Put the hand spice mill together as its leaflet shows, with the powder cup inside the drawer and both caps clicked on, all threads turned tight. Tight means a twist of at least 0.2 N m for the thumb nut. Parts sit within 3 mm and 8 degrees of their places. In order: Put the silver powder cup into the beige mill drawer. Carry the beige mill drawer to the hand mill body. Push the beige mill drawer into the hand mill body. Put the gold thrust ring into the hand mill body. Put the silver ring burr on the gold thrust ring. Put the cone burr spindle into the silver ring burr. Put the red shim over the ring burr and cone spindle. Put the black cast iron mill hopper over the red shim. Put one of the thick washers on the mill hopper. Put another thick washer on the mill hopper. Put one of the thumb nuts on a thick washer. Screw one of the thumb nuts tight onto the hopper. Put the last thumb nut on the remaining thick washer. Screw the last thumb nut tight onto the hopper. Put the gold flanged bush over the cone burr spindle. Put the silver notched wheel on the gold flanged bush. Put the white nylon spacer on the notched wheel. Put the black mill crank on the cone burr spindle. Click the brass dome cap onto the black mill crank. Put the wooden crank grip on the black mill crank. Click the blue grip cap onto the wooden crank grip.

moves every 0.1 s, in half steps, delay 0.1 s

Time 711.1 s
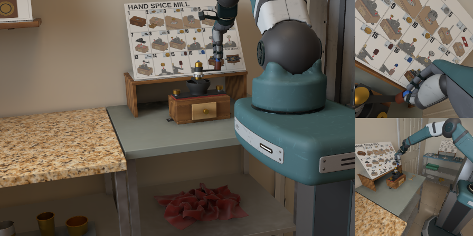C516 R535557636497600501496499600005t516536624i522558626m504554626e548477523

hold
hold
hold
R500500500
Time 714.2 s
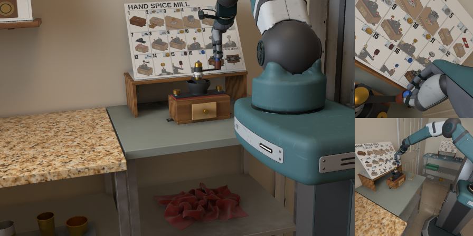C516 R535557636497600500495500600008t515532624i521558626m504553626e548477523

Rt502523493i499484495m501496497
Rt502518494i499487495
Rt501510497i499490496m500497498
Rt501505499i499494498m500498499
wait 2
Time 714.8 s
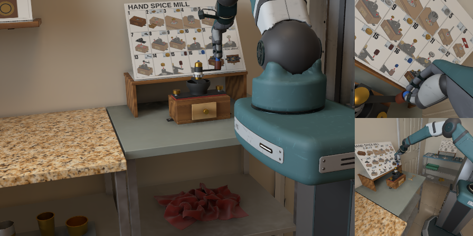C516 R535556636497600500495500600003t515536624i522556626m504554625e548477523

Rt501504498i499495498m500499499
Rt500501500i500498500m500499500
Rt500499500i500501500m500501500
Rt500497500i500503500m500504500
Rt500495500i500507500m500507500
Rt500484500i500516500m500514500
Rt501483499i500515498m500514500
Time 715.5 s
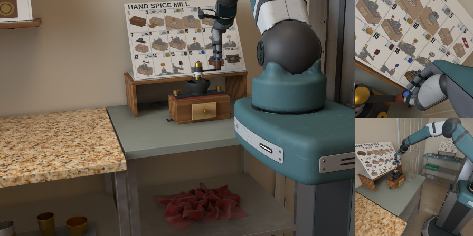C516 R534557636497600500495500600014t515532624i522562626m504559625e548477523

Rt500492500i500508499
Rt500499500i500501499
Rt500503500
Rt500502500
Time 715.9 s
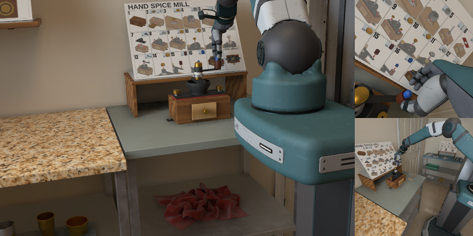C516 R534557636497600500495500600034t515522624i521572625m504571625e548478523

Ri500499500
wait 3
R499504498
R499508498500498500500
R498512497499498498500
R496514498499496498500
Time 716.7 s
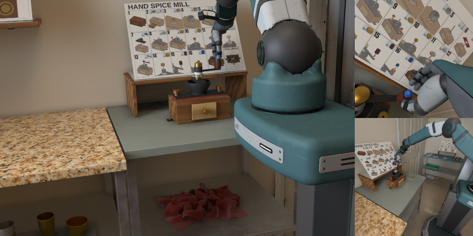C516 R534558635498600500494500600034t515522624i521571625m504571625e548478523

R497518500500496497500
R499518498500496497500
R499518498
R500514500499498498500
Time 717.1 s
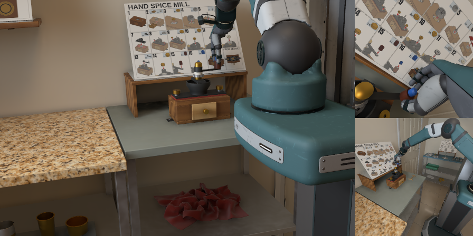C516 R534561635499600500492500600034t515522624i521571625m504571625e548479524

R500508500
R500502500
hold
hold
Rt500504500i500496500m500495500
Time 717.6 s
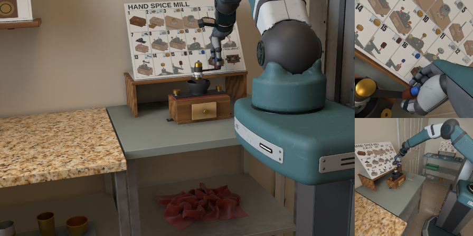C516 R534563635500600499491501600034t515522624i521571625m504571625e548479524

hold
Rt500504500i500496500m500495500
Rt500504500i500496500m500495500
Rt500504500i500496500m500495500
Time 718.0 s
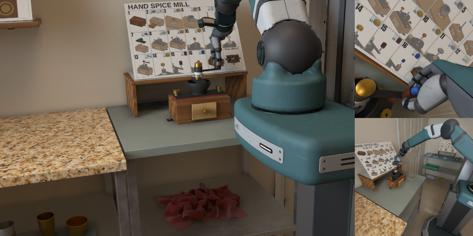C516 R534563635500600499491501600025t515526624i521567625m504566625e548479524

Rt500504500i500496500m500495500
Rt500504500i500496500m500495500
Rt500499500i500496500m501500500
Ri500496500m500501500
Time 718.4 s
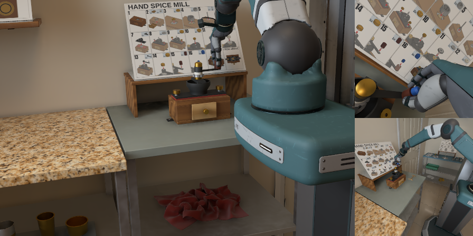C516 R534563635500600499491501600018t515529625i521562625m504562626e548479524

Rt500505499i500499500m500498499
Rt501511498i499497499m500495499
Rt501512497
Ri499496498
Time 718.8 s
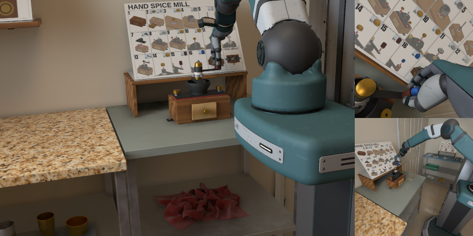C516 R534563635500600499491501600016t516531624i521562625m504562626e548479524

Ri500495498m500494498
Rt500509498
hold
hold
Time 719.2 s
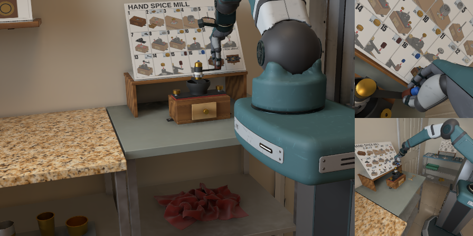C516 R534563635500600499491501600016t516531624i521561625m504561626e548479524

R499496498
R498494497
R498492494
R500494490t499510497i500495499
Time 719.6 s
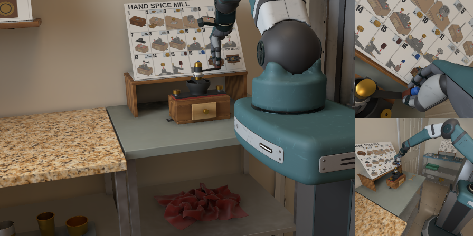C516 R534562635500600499491501600015t516531625i521561625m504561626e547479524

R505496487t499511497
R509496481
R509496479t500512496i499494498m501494497
R510498476t500513496i499493498
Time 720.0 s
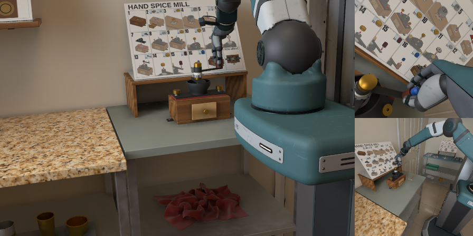C516 R535561631500600500491500600015t516531624i521561625m504561626e548475521

R509498479500502500500
R506498481
R504498485
hold
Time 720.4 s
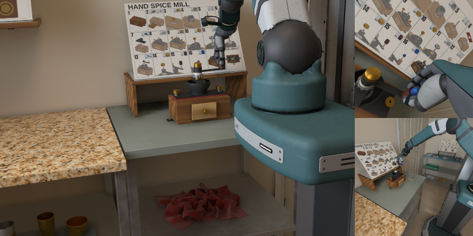C516 R537561627500600500492500600015t516531624i521561625m504561626e549472518

R500500497
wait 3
Rt500507498i500497499m500497499
Rt501500500i500499500m500499500
Rt500498500i500502500m500502500
Rt500496500i500504500m500504500
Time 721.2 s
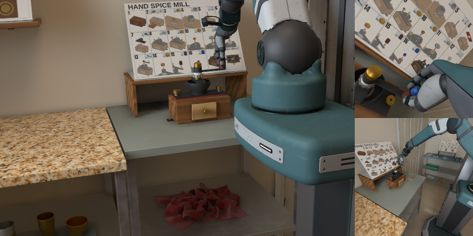C516 R537561627500600500492500600017t516529625i521561625m504562626e549472518

Rt499491500i500511500m500510500
Rm500510500
Rt499495500m500507500
Rt500499500
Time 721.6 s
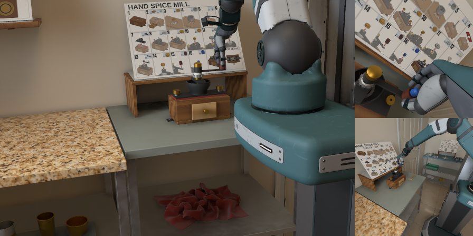C516 R537561627500600500492500600033t515522625i521570625m504570626e549472518

Rm500500499
hold
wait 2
R500472500
R502444496
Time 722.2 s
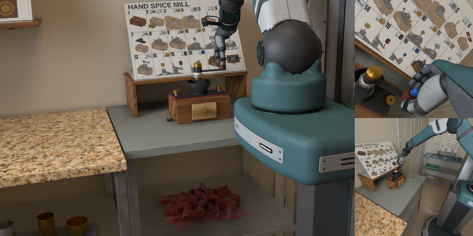C516 R537560627500600500492500600036t515521625i521573625m504572625e549471518

R514430478500502500500
R531434457500504500500
R546448436500508500500
R554466420500510500500
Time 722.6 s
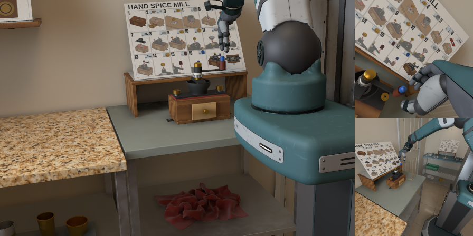C516 R541547621500600500494500600036t515521625i521573625m504572625e550465511

R557476418498510501500
R552480424497508500500
R543484440497508500500
R532490458
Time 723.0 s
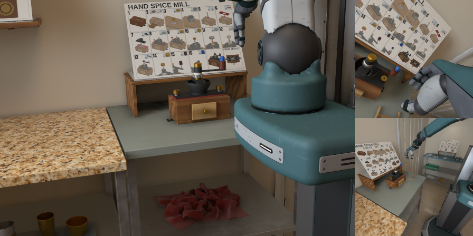C516 R553542603500600500502500600036t515521625i521573625m504572625e554454493

R518494477
hold
R503500498500500500500
R503502500
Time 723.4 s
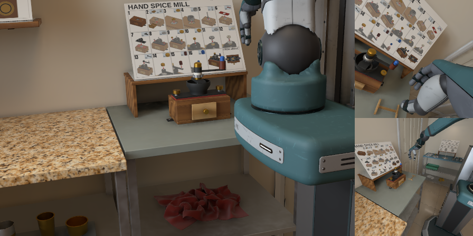C516 R555541600500600500503500600036t515521625i521573625m504572625e555453491

hold
hold
hold
hold
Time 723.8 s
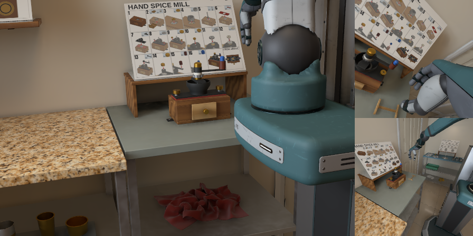C516 R555541600500600500503500600036t515521625i521573625m504572625e555453491

hold
hold
hold
hold
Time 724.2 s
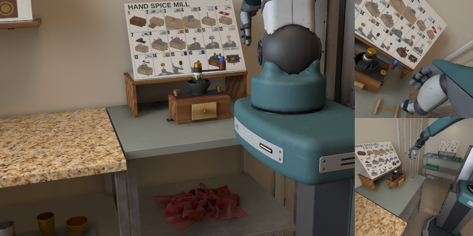C516 R555541600500600500503500600036t515521625i521573625m504572625e555453491

done
